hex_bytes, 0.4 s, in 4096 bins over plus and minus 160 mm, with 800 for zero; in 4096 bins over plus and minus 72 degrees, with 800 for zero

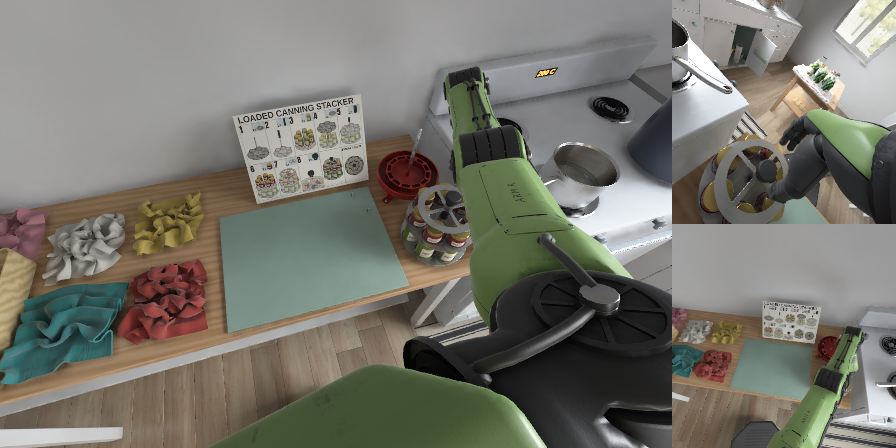R 324 593 528, -7 100 5, 51 8 -85, 60, tips 15 9 125, 24 84 125, 7 84 125, -10 40 66. Base. Head -25 57. Camera 886, 0 84 54, 100 0 0

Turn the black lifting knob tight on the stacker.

done
